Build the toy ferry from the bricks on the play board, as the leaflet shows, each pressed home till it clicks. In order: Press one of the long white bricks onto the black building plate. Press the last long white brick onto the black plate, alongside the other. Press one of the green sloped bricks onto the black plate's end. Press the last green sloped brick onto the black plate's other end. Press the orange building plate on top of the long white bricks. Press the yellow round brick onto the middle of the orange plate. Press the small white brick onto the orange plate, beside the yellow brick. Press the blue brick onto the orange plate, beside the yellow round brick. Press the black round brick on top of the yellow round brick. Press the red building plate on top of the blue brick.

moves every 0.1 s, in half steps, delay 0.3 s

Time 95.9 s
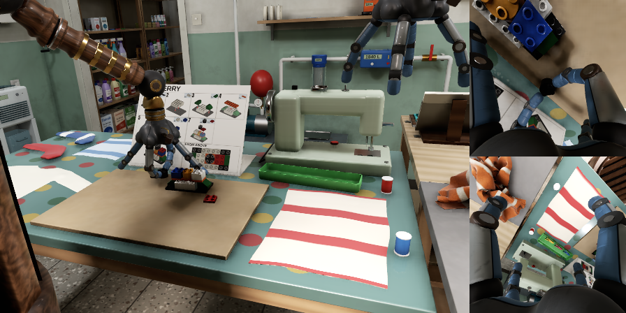C521 R584533436500600500413500550196t500390679i609500679m500609679r391500679e483471411 L438613514500600500473500404032t500525663i642500661m500473662r354500658e373479463

L500492496t500498499i503500497m500503499r501500500
L502484496t500496498i500500499m500506497r506500505
L506474494500496500500t500492494i497500502m500513492r505500505
L512464486500492500500t500489492i495500504m500517488r508500506e488490510
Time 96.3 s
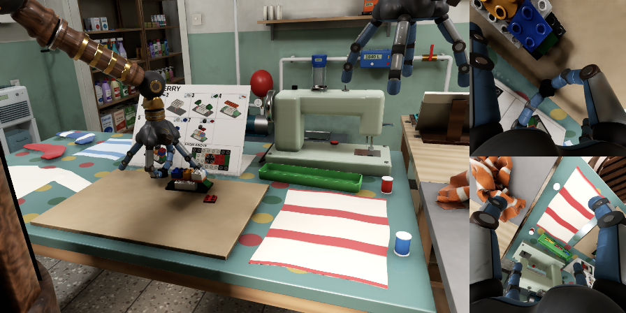C521 R584533436500600500413500550196t500390679i609500679m500609679r391500679e483471411 L438613514500600500473500404029t500524662i641500662m500475662r356500659e372479463

L524456474500486500500i496500503m500515490r508500506
L536450462500478500500t500489494i497500502m500516490r508500506
L542450458500474500500i498500502r508500505
L546456456500472500500t500490494r508500505
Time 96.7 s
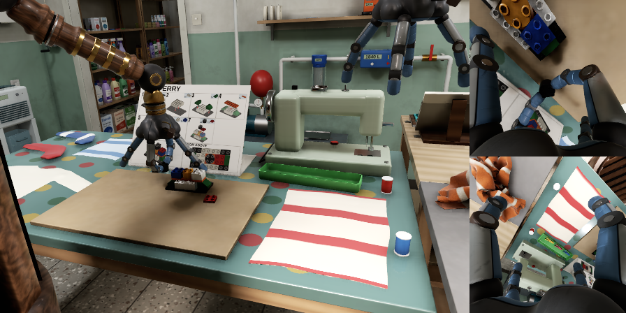C521 R584533436500600500413500550196t500390679i609500679m500609679r391500679e483471411 L440607512500600500477500403026t500522661i633500668m500477661r363500665e369477464

L548474454500472500500m500516490r508500505e522510494
L550490450498470502500t500491494i498500501m500515490r508500505e532514490
L548500452498472500500i496500502m500514491r509500505e536520486
L542504458500476500500t500492495i495500503r506500503e532520484
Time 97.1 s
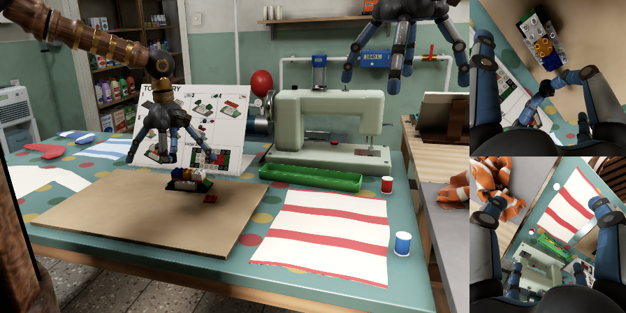C521 R584533436500600500413500550196t500390679i609500679m500609679r391500679e483470411 L450597502500600500500500400026t500522662i630500670m500477661r373500672e366479461

L532504468502482500500i495500503e528514486
L520502480502488500500i495500502r502500501e522508492
L510502486500492500500i497500501m500513492r502500501
L504502492i497500501
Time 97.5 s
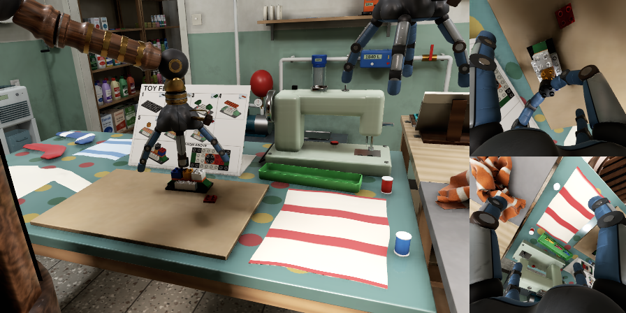C521 R584533436500600500413500550196t500390679i609500679m500609679r391500679e483471411 L459598494500600500517500402026t500522662i626500673m500477662r381500676e371482459

L502500496i495500502r502500500
hold
hold
hold
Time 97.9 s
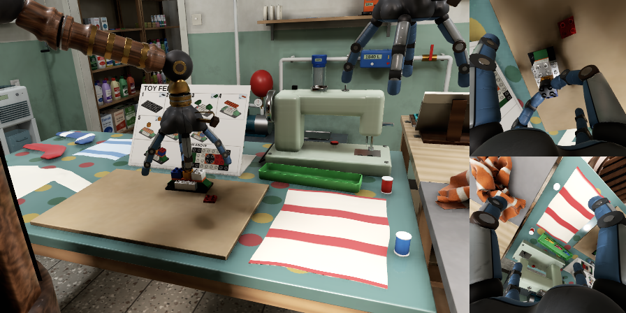C521 R584533436500600500413500550196t500390679i609500679m500609679r391500679e483471411 L461599492499600500523500403026t500522662i621500675m500477662r383500677e373484457

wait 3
L502500496500496496500
L502502496498496494500
L498506496498498496500
L496508498
hold
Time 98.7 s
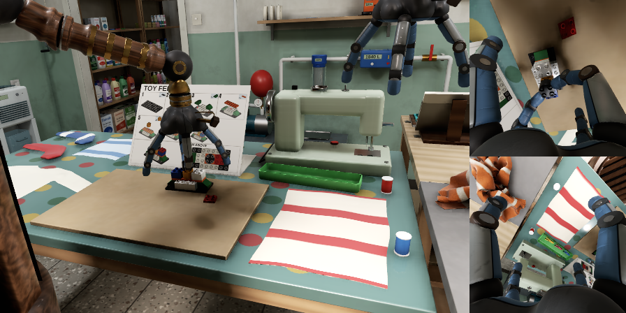C521 R584533436500600500413500550196t500390679i609500679m500609679r391500679e483471411 L461599492501600500523500403026t500522662i617500676m500477662r384500677e373484456

L500500496
L502500496
L504500496
L502500498
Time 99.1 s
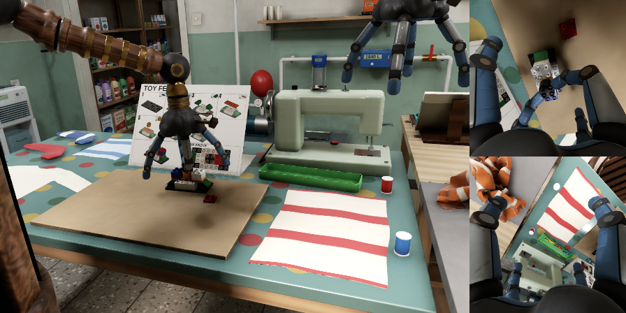C521 R584533436500600500413500550196t500390679i609500679m500609679r391500679e483471411 L461600492503600499524498403026t500522662i617500676m500477662r384500677e372485455

L500502500
L500504498
L500508496
L498512496
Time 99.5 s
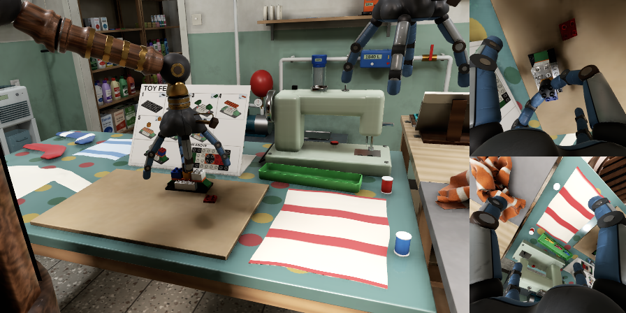C521 R584533436500600500413500550196t500390679i609500679m500609679r391500679e483471411 L461600492502600499524498403026t500522662i617500676m499477661r384500677e373485455

L498512496i499500501m501514491
L500512496
L500514496t500491495m501515491
L500514496t500490494m501517490
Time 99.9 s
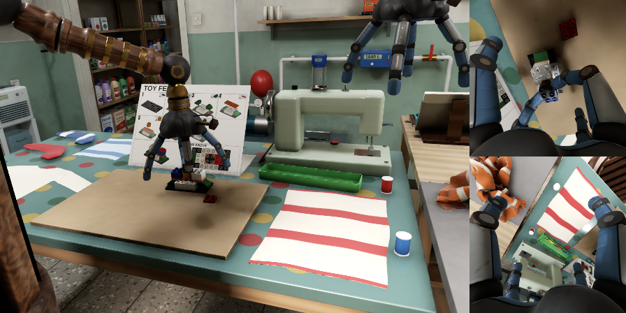C521 R584533436500600500413500550196t500390679i609500679m500609679r391500679e483470411 L461601492503600499524498403026t500522661i617500677m500476661r384500677e373485455

Lt500489493m500518489
Lm500519488
hold
hold
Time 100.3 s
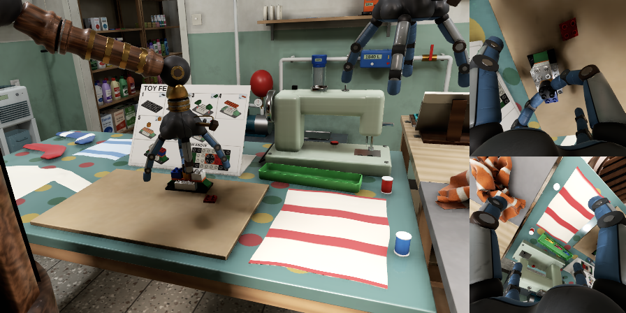C521 R584533436500600500413500550196t500390679i609500679m500609679r391500679e483470411 L461602491503600499524498403026t500522660i616500677m500476660r384500677e374485455

L500504498t500494497m500510495
L500498498t500499500m500501500
L500498498t500501500m500499500
Lt500502500m500498500
Lt500502500m500498500
L500496498t500504500i502500499m500497500r498500499
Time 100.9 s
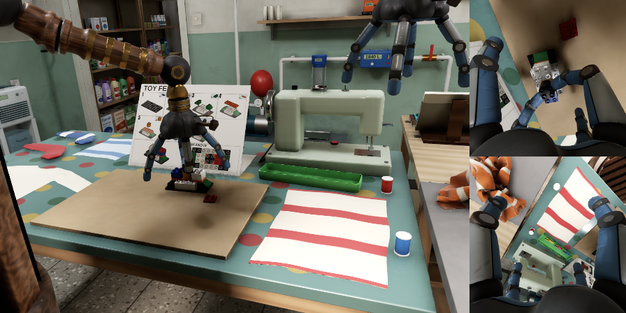C521 R584533436500600500413500550196t500390679i609500679m500609679r391500679e483471411 L461602491503600499524498403028t500523660i616500677m499475661r384500677e373485455

L500478496t500505500m500496500e496492510
L502464492502502500500t500503500m500498500e490488512
L510462484502508500500t500502501i514500492m500499501r487500493e496490512
L520472472500514502500t500502502i517500490m501499502r480500489
L528486460500522502500i520500487
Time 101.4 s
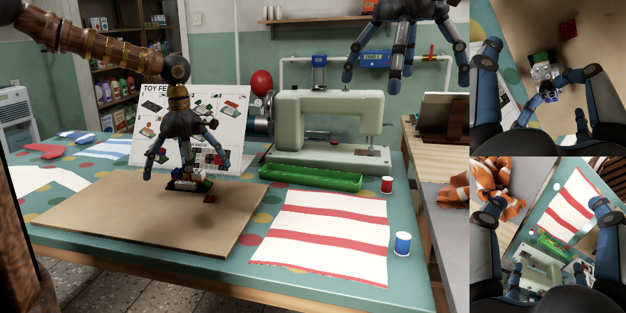C521 R584533436500600500413500550196t500390679i609500679m500609679r391500679e483471411 L461600491503600499524498403035t500527660i617500677m499472661r383500676e372485455

L538502448500528502500i516500489m500499501r486500491
L544522440500532502500t500501501i512500491r489500492
L544538438500532500500i507500494r492500493e554504500
L538544446500528500500i503500497
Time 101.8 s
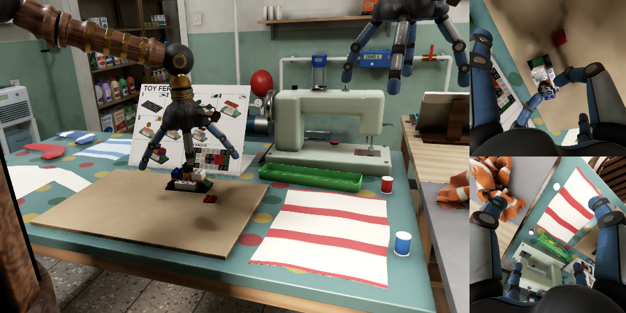C521 R584533436500600500413500550196t500390679i609500679m500609679r391500679e483471411 L465594486502600500514499401040t500529662i633500668m500470662r366500667e372483457

L530542458500522500500i503500497r497500497
L520532470500516500500i503500497
L512522480502510500500r495500496
L506512490r495500496
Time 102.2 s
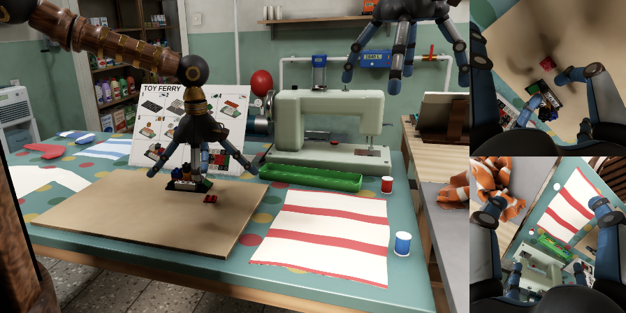C521 R584533436500600500413500550196t500390679i609500679m500609679r391500679e483471411 L475603473500600499488499401041t500530663i642500661m500470662r359500662e385485456

L504506492500502500500i503500497
Li503500497
Li503500497
Li506500495
